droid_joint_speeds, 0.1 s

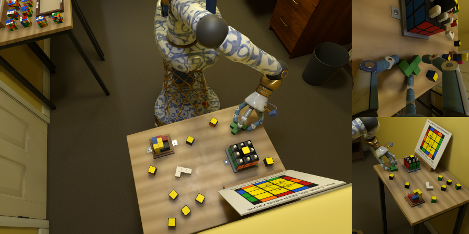R joints -7 66 51 103 83 -87 30, 518 194 29, 50 -51 -70, -37 -86 36, 57, tips 0 -37 147, 32 18 147, -32 18 147. Torso joints 510. Camera 899 -56 879, -47 -2 -88, 9 99 -7

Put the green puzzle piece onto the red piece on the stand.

[-0.01, 0.01, -0.01, -0.01, 0.00, 0.00, 0.00, 0.59, 0.000, 0.000, 0.000, 0.000, 0.000, 0.000, 0.000, 0.000, 0.000, 0.000]
